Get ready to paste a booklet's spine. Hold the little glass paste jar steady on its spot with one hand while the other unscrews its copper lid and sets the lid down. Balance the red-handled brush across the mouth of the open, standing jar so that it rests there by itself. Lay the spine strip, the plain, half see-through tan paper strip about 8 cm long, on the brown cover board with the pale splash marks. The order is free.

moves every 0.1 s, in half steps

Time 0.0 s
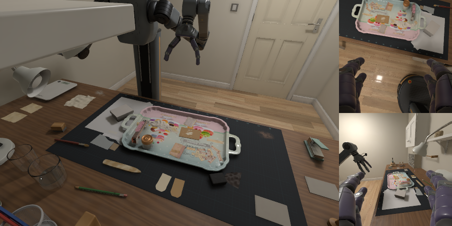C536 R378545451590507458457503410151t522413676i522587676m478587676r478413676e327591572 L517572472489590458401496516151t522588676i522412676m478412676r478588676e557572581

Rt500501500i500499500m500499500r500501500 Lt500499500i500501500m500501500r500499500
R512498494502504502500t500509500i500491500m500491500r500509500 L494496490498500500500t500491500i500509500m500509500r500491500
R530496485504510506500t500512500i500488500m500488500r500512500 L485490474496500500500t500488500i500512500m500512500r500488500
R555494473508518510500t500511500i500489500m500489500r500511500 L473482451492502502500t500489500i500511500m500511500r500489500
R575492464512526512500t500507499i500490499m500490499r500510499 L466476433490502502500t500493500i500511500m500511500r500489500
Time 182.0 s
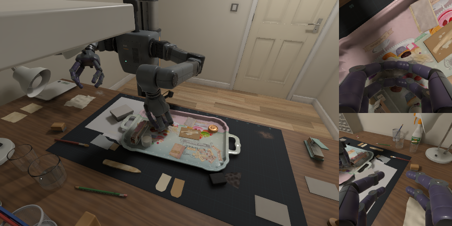C536 R399591431514557419401500483053t522464676i522536676m478536676r478464676e306579544 L491626394515598511561500421000t522508657i522494657m478493657r478507657e535578476

L502488500
L500474502
L504460504
L512450506
L522444511
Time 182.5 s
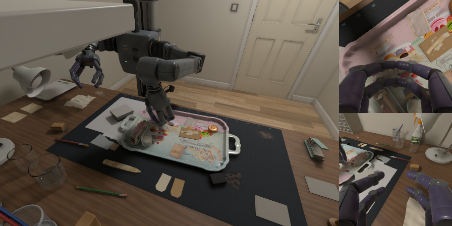C536 R399591431514557419401500483053t522464676i522536676m478536676r478464676e306579544 L492618395515598511561500421000t522508657i522494657m478493657r478507657e535576477

L528446517t500496498i500505497m500505497r500495497e518470514
L526458517t500498498i500502497m500503498r500498497e518464514
L520470513m500502498e512472510
L510486506t500498498m500503497
hold
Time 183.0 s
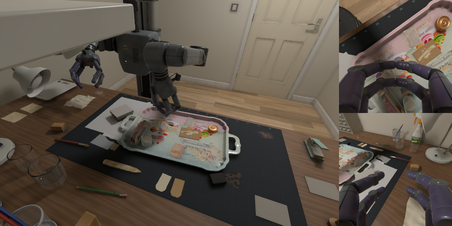C536 R399591431514557419401500483053t522464676i522536676m478536676r478464676e306579544 L498608398515598511561500421000t522508656i522492656m478492656r478508656e539569480

Li500503498
Lt500499498
L498500502502500500500t500499499i500502499m500502499r500498499
L492502500508502500500t500506503i500494503m500494503r500506503e484484492
L484502500514504500500t500521510i500477510m500477510r500522510e470470485
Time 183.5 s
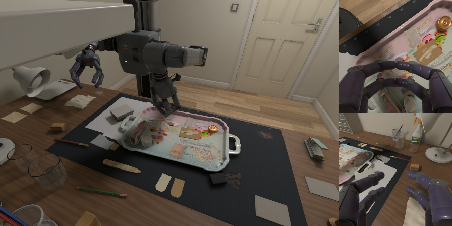C536 R399591431514557419401500483053t522464676i522536676m478536676r478464676e306579544 L497608399515598514560502420000t522510656i522491657m478491657r478509657e538568479

L478500497520506499500t500531512i500466512m500468511r500533512e454456483
L476500499524506499500t500526508i500472509m500472509r500528509e441448478
L476500499524506501500t500513503e435446480
L478502497522506501500e430454482
L482500498520506501500i500499500m500499500r500501500e430462484
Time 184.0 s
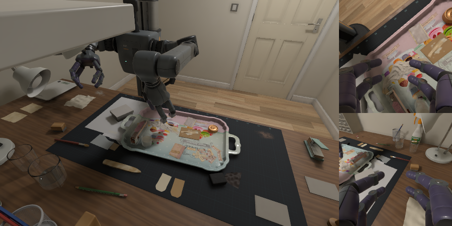C536 R399591431514557419401500483053t522464676i522536676m478536676r478464676e306579544 L491608399516593534556520419064t522541669i522458669m478458669r478542669e521555474

L484502500516504500500e440472488
L488506500510504500500t500499500e456484489
L490514498506502500500i500501500m500501500r500499500e474498493
L490522498t500501500e488508494
L490524500e498512494
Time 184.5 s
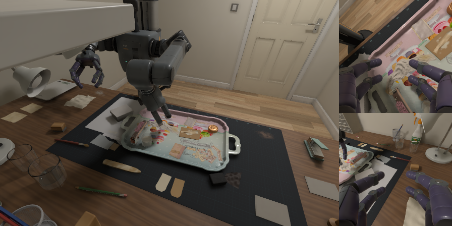C536 R399591431514557419401500483053t522464676i522536676m478536676r478464676e306579544 L488610399517589542554528420063t522541669i522458669m478458669r478542669e511552471

L490520500e500512494
L496510500500500500500
hold
Lt500500501
hold
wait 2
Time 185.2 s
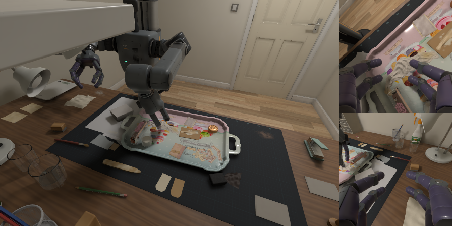C536 R399591431514557419401500483053t522464676i522536676m478536676r478464676e306579544 L486614399517589542554528420064t522542670i522458669m478458669r478542669e511554471

hold
L500504502
L500508504
L500510504e512512500
L500510502e512516500
L502512502500502500500
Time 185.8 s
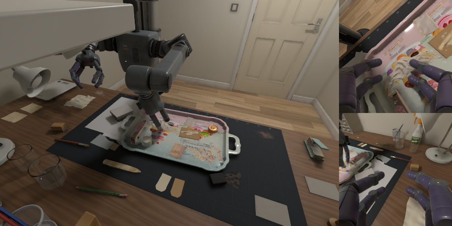C536 R399591431514557419401500483053t522464676i522536676m478536676r478464676e306579544 L486616399517589542554528420064t522542670i522458669m478458669r478542669e513556471

L502510502
L500510502
L500510502
L500506500
hold
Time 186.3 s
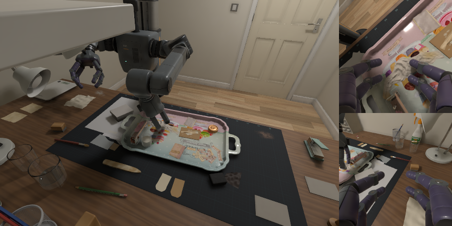C536 R399591431514557419401500483053t522464676i522536676m478536676r478464676e306579544 L486618399518589542553528420064t522542670i522458669m478458669r478542669e514557471

hold
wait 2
L500502500
L500504500
hold
L500504502
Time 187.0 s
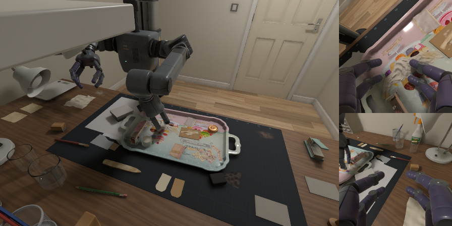C536 R399591431514557419401500483053t522464676i522536676m478536676r478464676e306579544 L486619399517589542553527420064t522542670i522458669m478458669r478541669e514557471

hold
L500502500
L500502496r500501501
L502502492
L504504488
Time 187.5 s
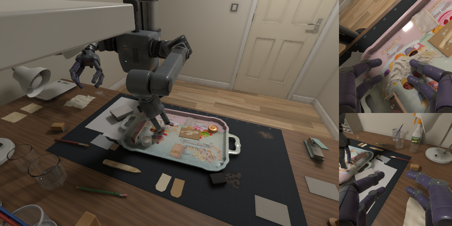C536 R399591431514557419401500483053t522464676i522536676m478536676r478464676e306579544 L487619398517589542553527420064t522542670i522458669m478458669r478540669e513557470

L504504486r500503501
L506502484
L506504484r500505502
L504504488r500505502
L502504492r500506502
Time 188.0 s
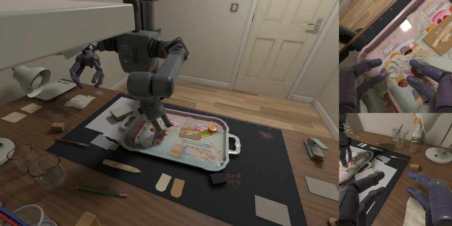C536 R399591431514557419401500483053t522464676i522536676m478536676r478464676e306579544 L488619395517589542553528420064t522542670i522458669m478458669r478538669e508560468

Lr500507501
L502504498500500500500r500508501
Lr500509501
hold
Lr500509502
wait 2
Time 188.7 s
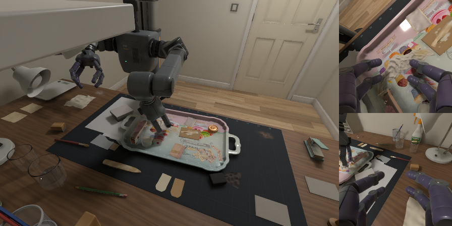C536 R399591431514557419401500483053t522464676i522536676m478536676r478464676e306579544 L488619394517589542553527419064t522542670i522458669m478458669r478540669e508560468

L504506500500506500500
L506506498500514500500r500509502
L510504498502524500500
L512504496502530498500
L514506496500534498500
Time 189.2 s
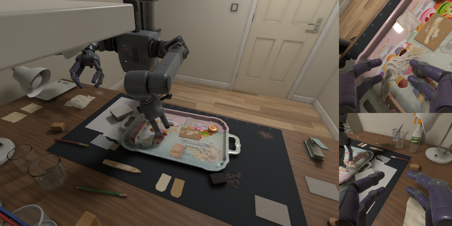C536 R399591431514557419401500483053t522464676i522536676m478536676r478464676e306579544 L490619394525589537536527411065t522542670i522458669m478458669r478541669e509558469

L516506496500538498500r500509501
L516506496500538500500
L516504494502538500500
L516504492502538498500
L514506494500538498500
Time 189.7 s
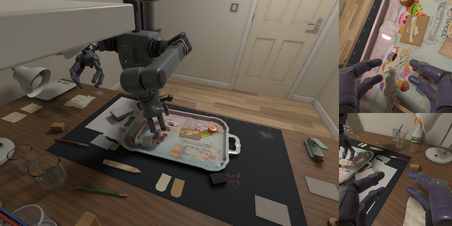C536 R399591431514557419401500483053t522464676i522536676m478536676r478464676e306579544 L494619392536589526502527404065t522542670i522458669m478458669r478543669e513554471

L514504492500540498500
L514504492500540498500r500507502
L512506490500538498500r500506502
L512504490502538498500r500505502
L512504490502538498500r500505502
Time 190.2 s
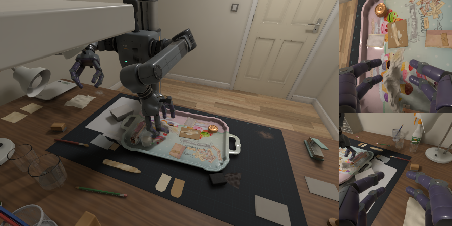C536 R399591431514557419401500483053t522464676i522536676m478536676r478464676e306579544 L497618390543589513470527408065t522542670i522458669m478458669r478544669e518550474

L512506490500538500500
L512504490500538500500r500504502
L512504488500540498500r500503502
L510506488500540498500r500502501
L508506488500538498500
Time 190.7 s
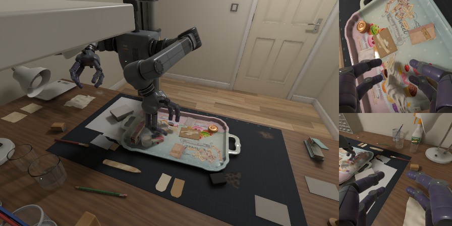C536 R399591431514557419401500483053t522464676i522536676m478536676r478464676e306579544 L499618386544590494437527427065t522542670i522458669m478458669r478544670e526549478

L508504490500534498500r500501501
L508504490500532498500
L506506492500524498500r500501500
L504506496500516498500r500499500
L502504498502510498500
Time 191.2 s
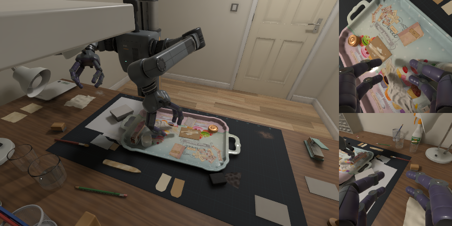C536 R399591431514557419401500483053t522464676i522536676m478536676r478464676e306579544 L500618384542589484422527444065t522542670i522458669m478458669r478544669e531549481

L502504498
Lr500499500
hold
Lr500499500
hold
L500500500500500500500
L500498500
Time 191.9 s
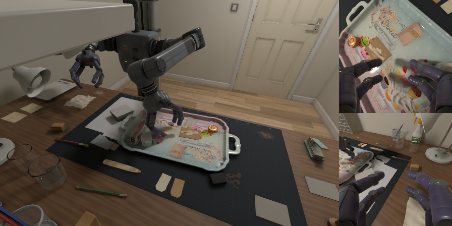C536 R399591431514557419401500483053t522464676i522536676m478536676r478464676e306579544 L500618383542589485421527444064t522542670i522458669m478458669r478542669e531549481

L502494500e504504500
Le504506500
L500496502500500498500
hold
L500498500
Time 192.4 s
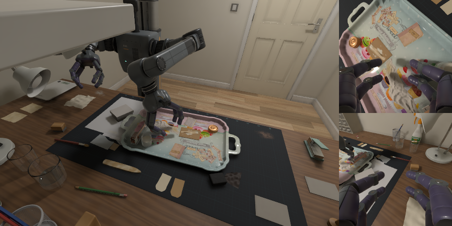C536 R399591431514557419401500483053t522464676i522536676m478536676r478464676e306579544 L500618383543589484422528445064t522542670i522458669m478458669r478542669e532550481

hold
hold
L498490500498494502500t500497496i500505492m500505492r500495492
L496480498494488504500t500494491e502506498
L496482496492478506500i500504492m500504492r500495492e502514496
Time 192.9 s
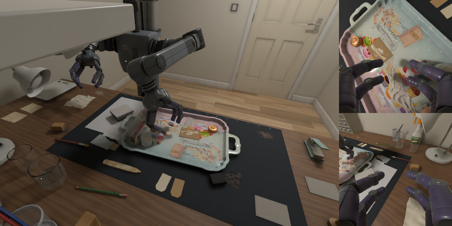C536 R399591431514557419401500483053t522464676i522536676m478536676r478464676e306579544 L500616383542589485423526442058t522540667i522462665m478462664r478538665e532550481

L500494496490470506500t500498495i500504493m500504493r500496493
L502500494488466506500t500499497i500504495m500504495r500496495
L500498494486466506500t500499497i500504497m500504497r500496497
L500496496486466506500t500497496i500504499m500504499r500496499
L500496496488466508500t500497497i500506499m500505500r500494499
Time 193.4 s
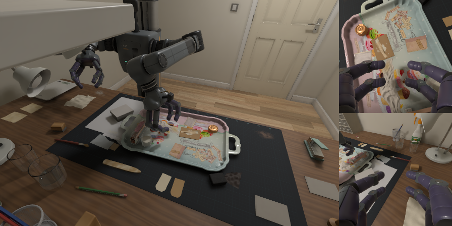C536 R399591431514557419401500483053t522464676i522536676m478536676r478464676e306579544 L500614382541590487445513418046t522534657i522469656m478469656r478531656e531552480

L500498494488466508500t500496499m500505501r500495500
L498498494488464506500t500496500i500505500m500505500r500495500
L498498496488464506500t500495500i500505500m500505500r500495500
L498498498490466504500t500495500i500505500m500505500r500495500
L498502500494464502500t500496500i500505500m500505500r500495500
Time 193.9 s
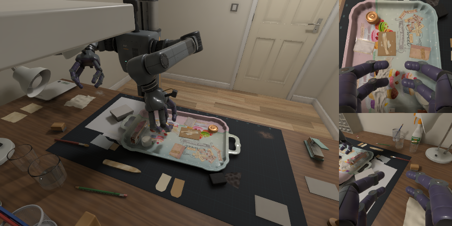C536 R399591431514557419401500483053t522464676i522536676m478536676r478464676e306579544 L500614381540591490475500403031t522527656i522477656m478477656r478523656e528552478

L496506504498464502500t500496500i500505500m500505500r500495500
L494508504500464500500t500496500i500505500m500505500r500495500
L496508504502464500500t500495500i500505500m500505500r500495500
L496508504500464500500t500495500i500505500m500505500r500495500
L498508506500468500500t500495500i500505500m500505500r500495500
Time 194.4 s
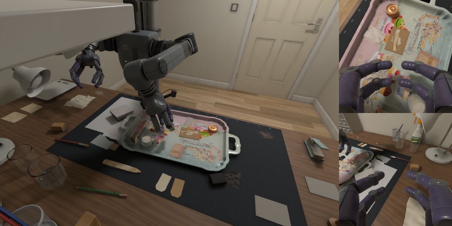C536 R399591431514557419401500483053t522464676i522536676m478536676r478464676e306579544 L499616382540591504510500401017t522520656i522484656m478484656r478516656e521554474

L496506504500476500500t500495500i500505500m500505500r500495500
L498504502500482500500t500495500i500505500m500505500r500495500
L498508502500488500500t500495500i500505500m500505500r500495500
L500514502500492500500t500495500i500505500m500505500r500495500
L500520500t500495500i500504500m500504500r500496500
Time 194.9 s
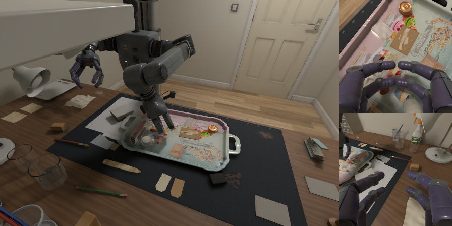C536 R399591431514557419401500483053t522464676i522536676m478536676r478464676e306579544 L498618383539591510526500403002t522512657i522492656m478491656r478509656e518556472

L500522500500498500500t500495500
L500514500t500495499m500503499
L500504500t500498498i500503498m500504497r500496497
Lt500498498i500505498m500506497r500495497
hold
Lm500505498r500495498
hold
Lt500498499i500503498
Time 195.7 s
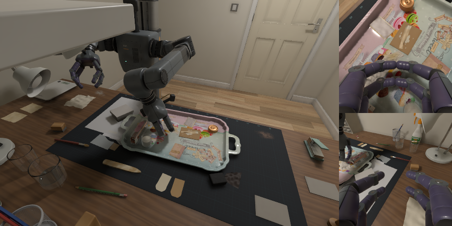C536 R399591431514557419401500483053t522464676i522536676m478536676r478464676e306579544 L498621383539591510527500404000t522509656i522494656m478493657r478508657e518557472

L500504500m500504498r500496498
L500510500t500499498
L500512500
L500512502m500503497
Lr500497498
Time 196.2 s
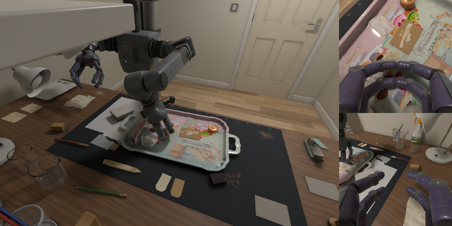C536 R399591431514557419401500483053t522464676i522536676m478536676r478464676e306579544 L498624383539591511527500404000t522510656i522494656m478492656r478508657e518558472

Li500502499
Lm500503498r500497498
hold
L500500500
L500502500t500499499r500498498
hold
L500502500
Lt500498499i500503498m500504498r500496498
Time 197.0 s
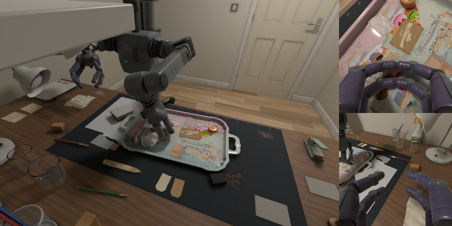C536 R399591431514557419401500483053t522464676i522536676m478536676r478464676e306579544 L498624383539591511527500404000t522510656i522494656m478492656r478508656e518558472

L500502500t500497499
Lm500505498r500495498
L502504498500508500500i500504498
L502504498500516500500
L504502496500524498500
L504504496500530498500r500495498
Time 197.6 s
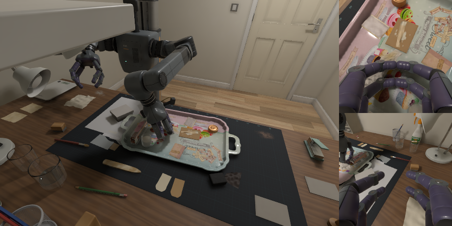C536 R399591431514557419401500483053t522464676i522536676m478536676r478464676e306579544 L499624382540591505513500401000t522510656i522494655m478493655r478507655e520558473

L504504494500534500500m500505498
L504504494500536500500t500497498
L504504494500538500500
L504504494500540500500
L504504494500538498500t500497499
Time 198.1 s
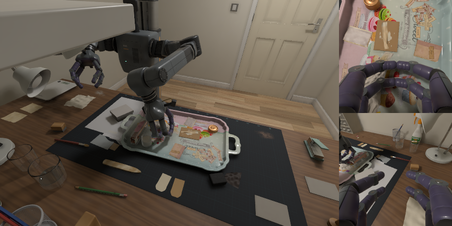C536 R399591431514557419401500483053t522464676i522536676m478536676r478464676e306579544 L499624380539592492482499402000t522509656i522494655m478493655r478507656e528557476

L502504494500538498500
L500506494500538500500r500494498
L498506496500538500500
L498504496500540498500
L498504494500540498500
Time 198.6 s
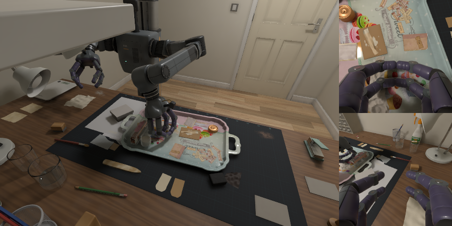C536 R399591431514557419401500483053t522464676i522536676m478536676r478464676e306579544 L498624378534591477445500416000t522509656i522494656m478493656r478507656e535557480

L496506494500538500500
L494506496500538500500
L494506496500538500500
L494506496500534500500
L494506498500528500500
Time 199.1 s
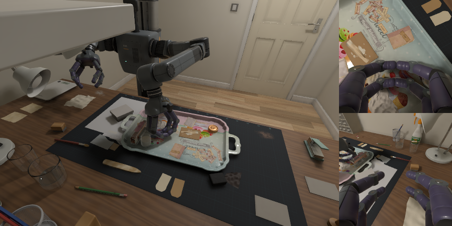C536 R399591431514557419401500483053t522464676i522536676m478536676r478464676e306579544 L496624377524592468421500439000t522509656i522494656m478493656r478507656e541560484

L494506498500522500500
L498504498500514500500
L498504500500510498500
hold
hold
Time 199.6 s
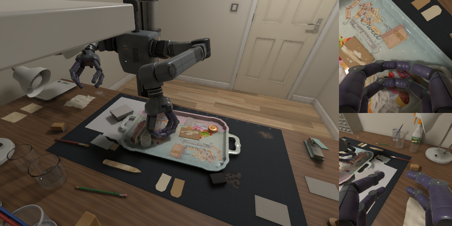C536 R399591431514557419401500483053t522464676i522536676m478536676r478464676e306579544 L496624376521591466415500448000t522509656i522494656m478493656r478507656e543561485

Lm500506498
hold
L500498500t500497498i500505498m500507497r500494497
L504486502t500494497i500509496m500510495r500490495
L512472508t500492495i500512493m500513492r500487492
L527466525498496500500
L543472539498490500500
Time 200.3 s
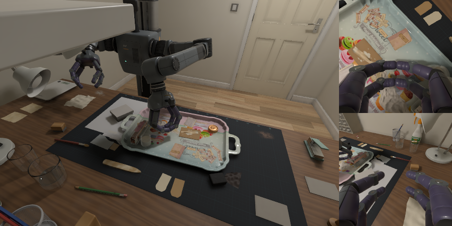C536 R399591431514557419401500483053t522464676i522536676m478536676r478464676e306579544 L499620379522591465415500447000t522509656i522495656m478493656r478507656e546560488

L547484543500488500500
L541496541502488500500t500497498i500505497m500507496r500493496
L531502533502490500500t500500499i500501499m500504498r500496498
L523502523500492500500m500503498r500497498
L518506516
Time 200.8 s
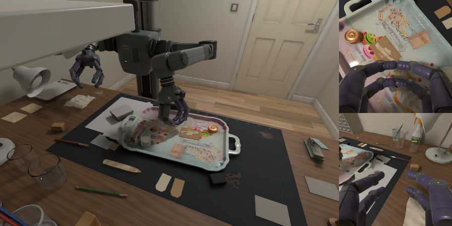C536 R399591431514557419401500483053t522464676i522536676m478536676r478464676e306579544 L509618389525591467421499439000t522510656i522494656m478492656r478508657e555565496

L514512514502498500500m500503498
L512518512502498500500t500499499r500497498
L508518508m500503498
L504510504
L502504502
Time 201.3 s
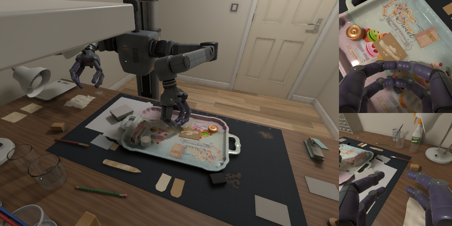C536 R399591431514557419401500483053t522464676i522536676m478536676r478464676e306579544 L511621391525591468422499438000t522510656i522494656m478492656r478508656e558567498

Lm500502498r500498498
L500500500
hold
L500504502
L500508504
L500510502
L500510502
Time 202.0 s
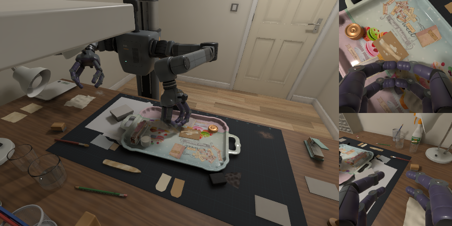C536 R399591431514557419401500483053t522464676i522536676m478536676r478464676e306579544 L512623392525591468422499438000t522510656i522494656m478492656r478508656e558568498

hold
hold
hold
L500500500
L500502500m500502499
hold
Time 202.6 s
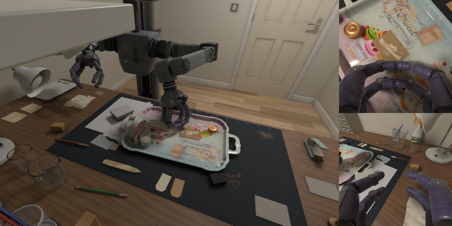C536 R399591431514557419401500483053t522464676i522536676m478536676r478464676e306579544 L512624392525591468422499438000t522510656i522494656m478492656r478508656e558568498

L500502500r500498499
hold
L500502500
L498504500500504500500
L498504500500510500500m500501499
L496504500500518500500t500497498i500504498m500504498r500496498
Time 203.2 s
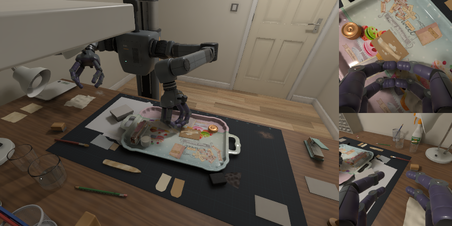C536 R399591431514557419401500483053t522464676i522536676m478536676r478464676e306579544 L511624392524591467420499441000t522510656i522494656m478492655r478508655e558568499

L494502498500526500500t500494496i500508495m500508495r500492495
L494504498500532500500t500492495i500511493m500511494r500489494
L492502498498536500500t500493496m500512494r500489494
L492502500498538500500i500510494
L492504500500538500500r500489494
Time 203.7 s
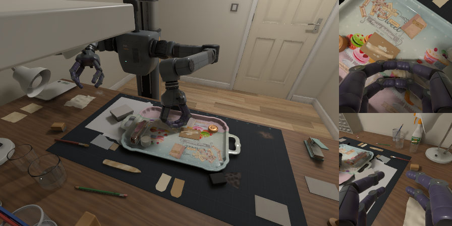C536 R399591431514557419401500483053t522464676i522536676m478536676r478464676e306579544 L509624391513591461406499467000t522509655i522495655m478493654r478507655e562572503

L492504500500538500500t500493496r500488494
L492504500500536500500
L492506502500532500500
L494506502500528500500i500511494m500512494r500488494
L494504502500520500500
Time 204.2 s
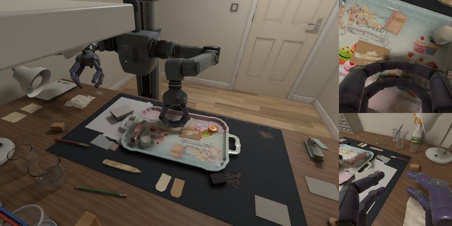C536 R399591431514557419401500483053t522464676i522536676m478536676r478464676e306579544 L506624391501591459400500496000t522509655i522495655m478493655r478507655e564575506

L498504500498512500500
L498504500500506500500
L500504500500504500500
L500504500
hold
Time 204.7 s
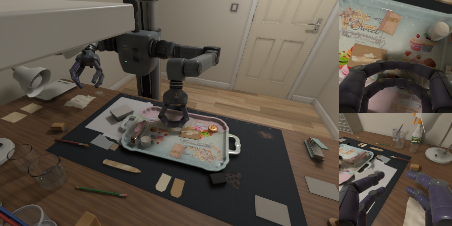C536 R399591431514557419401500483053t522464676i522536676m478536676r478464676e306579544 L506624391498591459400500505000t522509655i522495655m478493655r478506655e564575506

hold
L500498500
L500496500
L500488500
L500480502
hold
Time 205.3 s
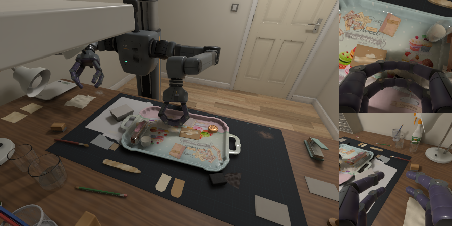C536 R399591431514557419401500483053t522464676i522536676m478536676r478464676e306579544 L506622391498591459400500505000t522509655i522495655m478493655r478507656e564575506

L500496500i500510494
Lt500497498i500505497m500506497r500494496
Lt500500499i500501500m500502499r500498499
L500494500t500501500i500500499
L500476500t500503500i500496500m500497499r500502499
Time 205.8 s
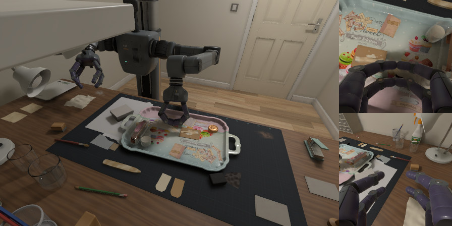C536 R399591431514557419401500483053t522464676i522536676m478536676r478464676e306579544 L506621391498591459400500505000t522511655i522494655m478492656r478508656e564575506

L496456498t500509501i500488501m500490500r500510500
L482434494496508504500t500512501i500484501m500485500r500515500
L462426489494516506500t500509500r500513500
L444444483490524508500
L433470478488528510500m500498500
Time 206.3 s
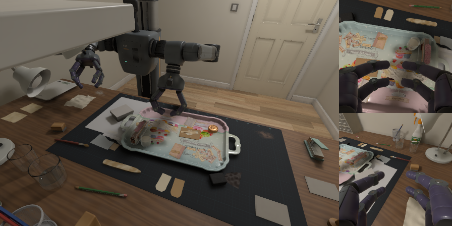C536 R399591431514557419401500483053t522464676i522536676m478536676r478464676e306579544 L496605388488588455402496519026t522523656i522478656m478477656r478523656e562571503

L429484476486532510500r500500501
L427488474484532512500t500499500r500499500
L427488474484532512500
L427488476486532512500i500501500m500501500e486492484
L427488476486532512500r500499500e483490480
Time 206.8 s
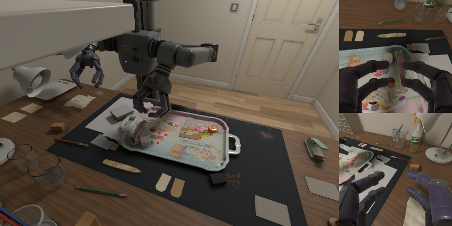C536 R399591431514557419401500483053t522464676i522536676m478536676r478464676e306579544 L475601381465580451413491548025t522522656i522478656m478478656r478522656e558569498

L427488474484534514500e483494480
L427490474484534514500
L429488472484532512500
L427488474486532512500
L427490474486532514500
